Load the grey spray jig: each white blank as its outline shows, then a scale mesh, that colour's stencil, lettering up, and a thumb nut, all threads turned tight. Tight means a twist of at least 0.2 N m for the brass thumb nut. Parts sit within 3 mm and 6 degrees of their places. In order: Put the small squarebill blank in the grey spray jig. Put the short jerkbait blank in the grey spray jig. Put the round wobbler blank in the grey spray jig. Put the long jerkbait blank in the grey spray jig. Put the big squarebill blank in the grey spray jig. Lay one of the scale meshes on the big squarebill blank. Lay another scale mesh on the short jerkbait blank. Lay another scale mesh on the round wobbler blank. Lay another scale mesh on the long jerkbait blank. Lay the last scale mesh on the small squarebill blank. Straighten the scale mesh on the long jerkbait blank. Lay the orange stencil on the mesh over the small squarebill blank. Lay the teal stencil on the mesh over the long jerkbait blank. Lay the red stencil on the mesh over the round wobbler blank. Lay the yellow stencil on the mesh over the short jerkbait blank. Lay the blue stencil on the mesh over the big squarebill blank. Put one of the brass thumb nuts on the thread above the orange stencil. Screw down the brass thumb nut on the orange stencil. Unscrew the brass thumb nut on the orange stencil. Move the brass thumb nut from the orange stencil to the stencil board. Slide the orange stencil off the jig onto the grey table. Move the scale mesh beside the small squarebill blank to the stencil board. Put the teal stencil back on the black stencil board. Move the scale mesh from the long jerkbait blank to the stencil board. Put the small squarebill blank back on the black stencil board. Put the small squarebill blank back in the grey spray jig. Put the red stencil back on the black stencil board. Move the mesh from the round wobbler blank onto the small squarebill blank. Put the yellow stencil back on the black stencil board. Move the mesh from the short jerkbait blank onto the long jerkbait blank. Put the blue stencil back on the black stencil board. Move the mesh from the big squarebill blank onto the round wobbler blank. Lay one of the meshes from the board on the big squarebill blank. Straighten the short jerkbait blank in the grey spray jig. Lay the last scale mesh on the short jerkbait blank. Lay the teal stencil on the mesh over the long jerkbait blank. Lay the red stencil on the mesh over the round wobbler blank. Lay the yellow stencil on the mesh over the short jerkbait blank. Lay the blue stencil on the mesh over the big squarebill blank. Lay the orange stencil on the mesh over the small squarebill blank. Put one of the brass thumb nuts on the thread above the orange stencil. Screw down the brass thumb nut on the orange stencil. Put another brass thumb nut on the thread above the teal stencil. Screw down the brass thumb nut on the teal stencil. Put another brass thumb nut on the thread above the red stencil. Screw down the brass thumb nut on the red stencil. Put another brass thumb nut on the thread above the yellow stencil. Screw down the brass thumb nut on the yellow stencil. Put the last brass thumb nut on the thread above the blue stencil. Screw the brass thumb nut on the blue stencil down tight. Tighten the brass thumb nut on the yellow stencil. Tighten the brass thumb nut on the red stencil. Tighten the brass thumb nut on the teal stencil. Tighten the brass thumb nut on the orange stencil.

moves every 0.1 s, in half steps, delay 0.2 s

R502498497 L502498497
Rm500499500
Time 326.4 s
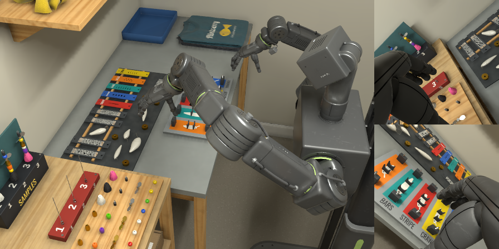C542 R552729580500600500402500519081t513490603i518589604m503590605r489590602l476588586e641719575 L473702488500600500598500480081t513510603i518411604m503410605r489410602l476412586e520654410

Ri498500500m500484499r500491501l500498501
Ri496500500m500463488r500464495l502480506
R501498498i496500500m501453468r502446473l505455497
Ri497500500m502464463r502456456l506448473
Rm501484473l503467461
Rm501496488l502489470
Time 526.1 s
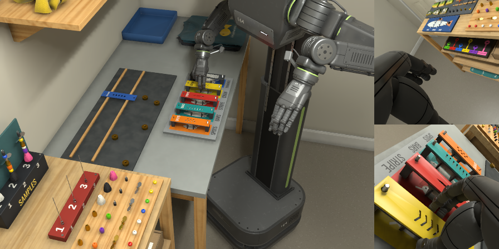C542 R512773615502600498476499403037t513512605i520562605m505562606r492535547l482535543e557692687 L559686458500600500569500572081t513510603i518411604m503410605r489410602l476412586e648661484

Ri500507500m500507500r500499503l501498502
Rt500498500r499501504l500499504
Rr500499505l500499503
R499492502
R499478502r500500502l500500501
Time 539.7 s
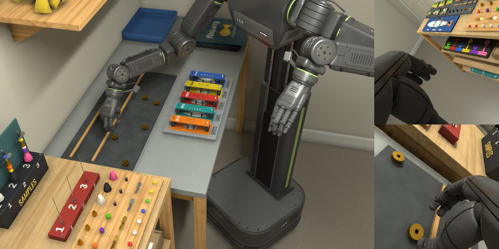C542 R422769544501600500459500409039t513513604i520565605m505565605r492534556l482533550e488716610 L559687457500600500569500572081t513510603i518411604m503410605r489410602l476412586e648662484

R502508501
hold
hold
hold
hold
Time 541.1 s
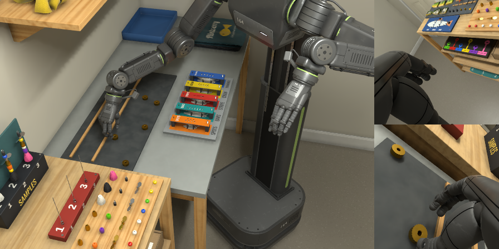C542 R422773544501600499459500409039t513513604i520565605m505565605r492534556l482533550e488715610 L559686457500600500569500572081t513510603i518411604m503410605r489410602l476412586e648661484

Rt501483499i495517498m500479466
Rt500487498i495510498m501488473
Rt500491498i497505498m501496485
hold
Rm500499495
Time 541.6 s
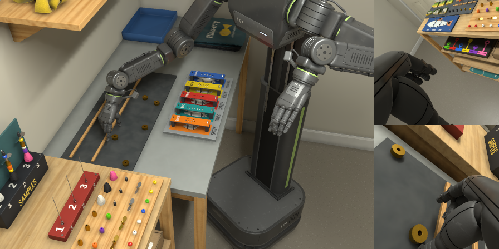C542 R422773544501600499459500409056t513493604i513585605m505538569r492534556l482533550e488715610 L559686457500600500569500572081t513510603i518411604m503410605r489410602l476412586e648661484

hold
hold
hold
Ri500502499
Rt500502501i500499501
Rt500510501i500494501
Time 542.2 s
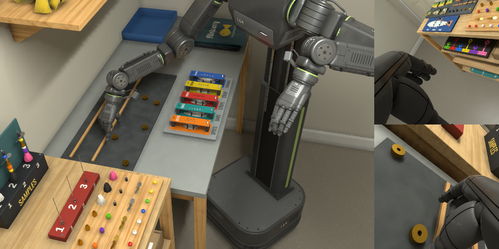C542 R422773544501600499459500409059t513490603i513587605m505536562r492534556l482533550e488715610 L559686457500600500569500572081t513510603i518411604m503410605r489410602l476412586e648661484

Rt500516501i500489500
R500498503498500499500t500511501i500488500
Rt500507499i500489500
Rt500504498i500489500
Rt500508499i500495500
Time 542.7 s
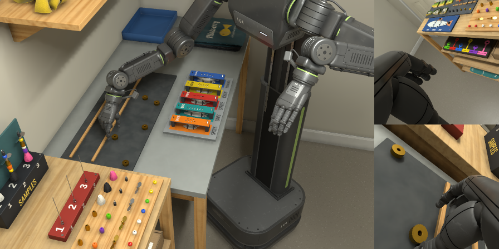C542 R422773544501600499459499409038t513504605i513573605m505536562r492534556l482533550e488715610 L559686457500600500569500572081t513510603i518411604m503410605r489410602l476412586e648661484

Rt500504500i500496500
Rt500504500i500498500
Rt499500500i500499500
Rt500505500i500495500m500500499r500500499l500500499
Rt500502500i500499500m500501500
Rt500503500i500497500m500501500
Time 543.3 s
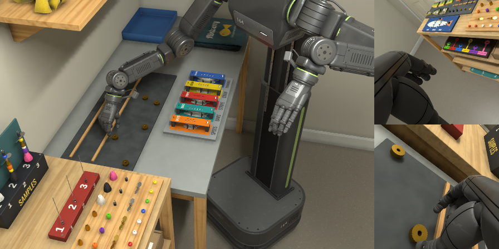C542 R422773544501600499459499409028t512510604i513565605m505536562r492534556l482533550e488715610 L559686457500600500569500572081t513510603i518411604m503410605r489410602l476412586e648661484

Ri500502500m500500501
Rr500500501
R501502506502502501500l500500501
R500506507503502502500
R498512509
R500518507
R499524504
